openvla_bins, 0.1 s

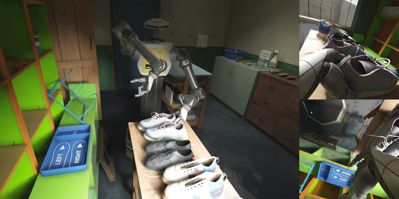R -101 -73 1145, -97 23 11, 26 90 34, 58, tips 10 0 134, 16 102 135, 7 47 80, -11 43 71. L 133 161 1152, -80 58 17, -11 -41 90, 66, tips 11 -7 134, 28 -89 135, 9 -90 135, -10 -93 131. Base. Camera 869, 5 -90 -43

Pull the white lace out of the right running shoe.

128 128 128 128 128 128 144 128 128 128 128 128 128 128 128 128 128 128 128 128 128 128 128 128 128 126 128 128 128 128 128 128 128 128 128 128 128 128 128 128 128
